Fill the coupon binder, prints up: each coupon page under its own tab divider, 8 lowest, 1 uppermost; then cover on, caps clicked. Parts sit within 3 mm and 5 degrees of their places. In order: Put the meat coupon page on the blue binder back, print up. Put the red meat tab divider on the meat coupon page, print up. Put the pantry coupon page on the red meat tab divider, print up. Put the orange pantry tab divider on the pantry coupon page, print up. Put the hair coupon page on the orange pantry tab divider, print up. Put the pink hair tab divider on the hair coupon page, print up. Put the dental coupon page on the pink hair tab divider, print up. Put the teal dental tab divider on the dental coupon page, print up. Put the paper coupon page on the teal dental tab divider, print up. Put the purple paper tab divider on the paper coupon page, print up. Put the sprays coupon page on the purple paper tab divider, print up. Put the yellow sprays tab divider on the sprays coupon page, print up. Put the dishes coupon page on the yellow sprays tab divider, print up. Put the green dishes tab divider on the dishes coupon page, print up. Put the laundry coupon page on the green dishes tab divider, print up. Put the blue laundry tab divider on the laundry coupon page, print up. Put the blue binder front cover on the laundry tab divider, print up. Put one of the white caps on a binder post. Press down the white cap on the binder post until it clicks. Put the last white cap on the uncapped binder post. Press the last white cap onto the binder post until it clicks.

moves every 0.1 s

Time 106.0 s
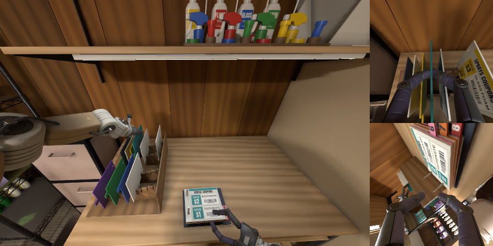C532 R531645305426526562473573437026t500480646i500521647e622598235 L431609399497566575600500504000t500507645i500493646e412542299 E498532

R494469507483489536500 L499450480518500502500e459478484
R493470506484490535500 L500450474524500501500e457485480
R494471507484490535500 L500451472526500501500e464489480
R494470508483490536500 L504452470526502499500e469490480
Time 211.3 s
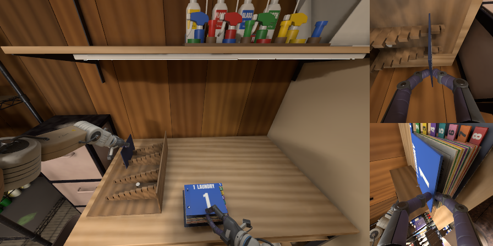C532 R526649310449550570506583445005t500492644i500513647e603611221 L410631392498579561400500496001t500508647i500491648e406555297 E498532

Rt500486501i500510499 Lt500490494i500517491
Rt500490501i500506499 Lt500480487i500532479
Rt500497501i500503500 Lt500472482i500540470
Ri500503501 L500498498t500474483
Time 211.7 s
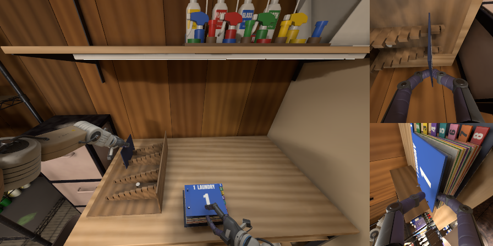C532 R526649310449550570506583445023t500480646i500518646e603611221 L410631392498579561400500497000t500507645i500493646e406555297 E498532

R501499499 Li500539472
R501498500
R503497498i500504501
R516495484
R527493472499499502500i500503501 L501496498
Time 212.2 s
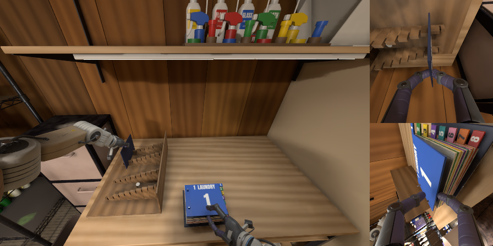C532 R529648308449550570506583445025t500480646i500521647e606609218 L410631392498579561400500497000t500507645i500493646e406555297 E498532

R520486481495497514500i500499500 L501486498
R505480498490495526500 L501475497
R497477507486494533500 L505463494501503497500
R495476508484493535500e513493518 L511456488503507493500e470471487
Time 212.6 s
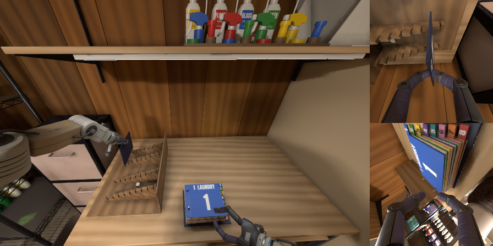C532 R532641305431539561484574434025t500480646i500521647e620600223 L410622391500578562400502498000t500506645i500493646e401549295 E498532

R495476507484492536500e506497522 L520460477505512487500
R494476507485492536500 L529467467507517482500
R494475508484492536500 L535469463509521479500
R494475508484493536500 L537470463509522477500
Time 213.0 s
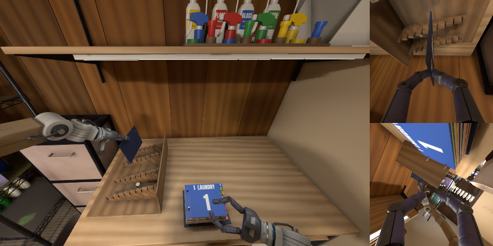C532 R529630308412509546461541417025t500480646i500521647e620601231 L423607380531569566405523521000t500506645i500493646e382544283 E498532

R494475507485493537500 L537471463509522477500
R493476507485493537500 L537471464509522477500
R493476507485493535500 L537471465509522478500
R493476507485493535500 L537472465509522478500
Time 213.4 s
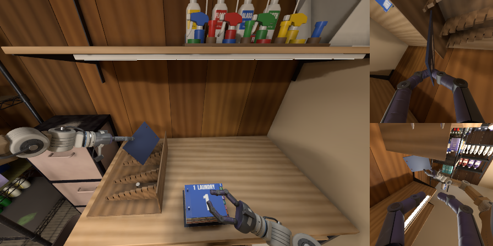C532 R527619311413470539460497409025t500480646i500521647e609609236 L440594365569544557428546552000t500506645i500493646e372549272 E498532

R493476506485493535500 L537473465509522477500
R492475506485493535500 L539476464509522476500
R487471510487494532500 L541483462510523476500
R482467513489495527500 L543491461510523475500
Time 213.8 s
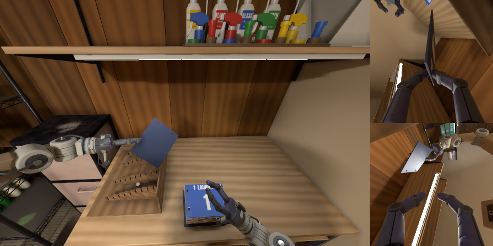C532 R523607315433439541480461410025t500480646i500521647e592616237 L457584350593511534466555576000t500506645i500493646e373558271 E498532

R483471513493498516500 L543500462510523475500
R487479510497499507500 L542505464510522476500
R493489505499500502500 L534506471508517481500
L525505479505512487500
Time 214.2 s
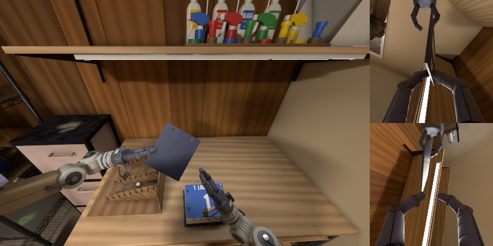C532 R517598320442432544489453412025t500480646i500521647e582618238 L473584335597477504508549587000t500506645i500493646e385576276 E498532

L513502487503507493500
hold
L501499498500500499500
hold
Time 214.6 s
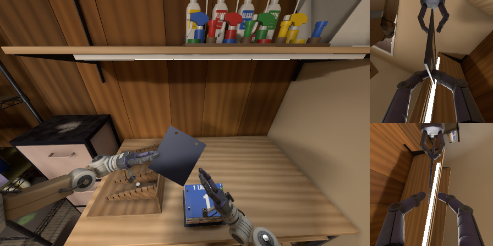C532 R517598320442432544489453413025t500480646i500521647e582618238 L476585331596471497516546587000t500506645i500493646e388580278 E498532

hold
hold
hold
R501499498 L501498499
Lt500476485i500539471
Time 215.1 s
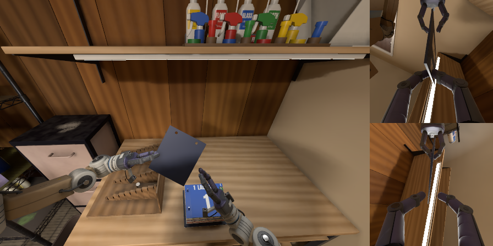C532 R517598320442432544489453413025t500480646i500521647e582618238 L476585332596471498516546587000t500506645i500493646e389580278 E498532

L502498499
hold
L501498499
hold
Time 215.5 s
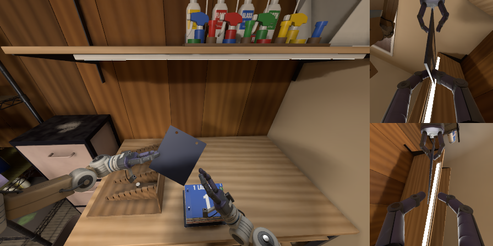C532 R517598320442432544489453413025t500480646i500521647e582618238 L476585332596471498516546587000t500506645i500493646e389580278 E498532

R499499501500498502500t500505500i500495500
R496499505499496505500
R491495509499496505500t500505500i500495500
R488488511500498503500t500505500i500495500
